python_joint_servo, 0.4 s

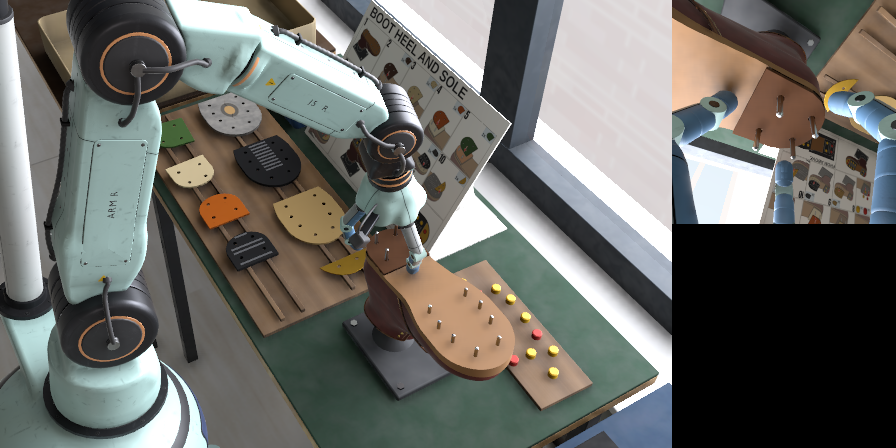R joints 9 -1 121 10 44 -105, 383 -32 1019, 14 8 -99, 0 100 8, 84, tips 0 -52 147, 43 25 147, -43 25 147. Torso joints 249. Base. Camera -129 -738 1947, 35 60 -72, 86 -50 1
arm.servo_j([0.151, -0.010, 2.112, 0.181, 0.763, -1.840])
arm.gripper.move(0.084)
arm.move_thumb(0.000, -0.052, 0.147)
arm.move_index(0.043, 0.025, 0.147)
arm.move_middle(-0.043, 0.025, 0.147)
torso.move(0.249)
base.move(0.000, 0.000, 0.000)

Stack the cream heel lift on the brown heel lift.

arm.servo_j([0.064, -0.067, 2.058, 0.107, 0.892, -1.720])
arm.gripper.move(0.091)
arm.move_thumb(0.000, -0.054, 0.147)
arm.move_index(0.046, 0.026, 0.147)
arm.move_middle(-0.045, 0.026, 0.147)
